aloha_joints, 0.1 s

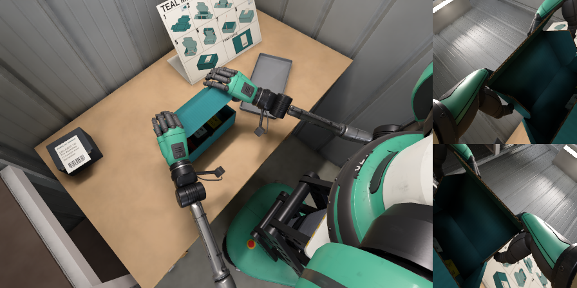R joints -6 12 -15 109 -35 3 26, 528 -94 954, 88 13 -45, 37 40 84, 62, tips 15 8 125, 21 86 126, 4 85 125, -12 85 122, -27 87 109. L joints 1 26 -21 106 7 5 -2, 537 107 954, 86 -23 -45, -32 44 -84, 45, tips 15 -19 124, 21 -81 125, 4 -79 124, -12 -79 122, -27 -81 109. Torso joints 316. Base. Camera 213 249 1504, 29 -32 -90, -75 -66 -1
[0.009, 0.459, -0.366, 1.846, 0.127, 0.095, -0.030, 0.47, 0.015, -0.019, 0.124, 0.021, -0.081, 0.125, 0.004, -0.079, 0.124, -0.012, -0.079, 0.122, -0.027, -0.081, 0.109, -0.103, 0.203, -0.269, 1.896, -0.614, 0.045, 0.457, 0.64, 0.015, 0.008, 0.125, 0.021, 0.086, 0.126, 0.004, 0.085, 0.125, -0.012, 0.085, 0.122, -0.027, 0.087, 0.109, 0.316, 0.000, 0.000, 0.000]

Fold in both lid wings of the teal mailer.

[-0.021, 0.497, -0.362, 1.845, 0.064, 0.131, -0.095, 0.52, 0.016, -0.014, 0.124, 0.021, -0.079, 0.125, 0.004, -0.082, 0.124, -0.012, -0.079, 0.122, -0.027, -0.081, 0.109, -0.141, 0.214, -0.249, 1.898, -0.681, 0.094, 0.380, 0.58, 0.015, 0.013, 0.125, 0.021, 0.085, 0.126, 0.004, 0.084, 0.125, -0.012, 0.081, 0.122, -0.027, 0.083, 0.109, 0.316, 0.000, 0.000, 0.000]
